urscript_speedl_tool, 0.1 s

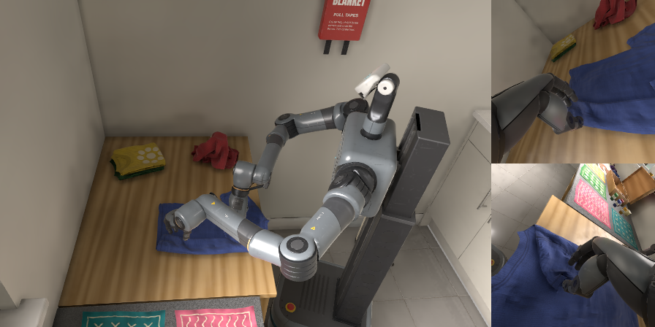R 58 1109 942, -2 99 17, -19 16 -97, 32, tips 17 23 123, 26 71 125, 6 71 124, -15 72 121. L -140 1054 852, 2 100 0, 56 -1 -83, 32, tips 17 -23 123, 26 -72 124, 6 -72 125, -15 -71 121. Base. Camera 1156, 5 65 76, 100 -8 0

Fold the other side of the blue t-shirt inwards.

speedl(in_tool([0.016, -0.094, 0.050, 0.00, 0.00, 0.00]), a=5) # right
rq_move(169) # right
set_thumb([0.000, 0.000, 0.000]) # right
set_index([0.000, 0.000, 0.000]) # right
set_middle([0.000, 0.000, 0.000]) # right
set_ring([0.000, 0.000, 0.000]) # right
speedl(in_tool([-0.009, -0.135, 0.013, -0.02, -0.03, 0.07]), a=5) # left
rq_move(168) # left
set_thumb([0.000, 0.000, 0.000]) # left
set_index([0.000, 0.000, 0.000]) # left
set_middle([0.000, 0.000, 0.000]) # left
set_ring([0.000, 0.000, 0.000]) # left
set_base([0.000, 0.000, 0.00])
